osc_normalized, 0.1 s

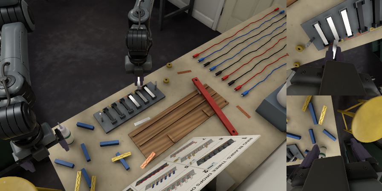R 407 -312 103, 0 0 -100, 15 -99 0, 94. L 239 74 57, 0 0 -100, -42 -91 0, 11. Base. Camera 747 -177 710, -53 28 -80, 47 88 0

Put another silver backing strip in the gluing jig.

[0.000, 0.000, 0.000, 0.000, 0.000, 0.000, -1.00, 0.070, -0.101, 0.001, 0.001, -0.001, 0.182, 1.00, 0.000, 0.000, 0.000]
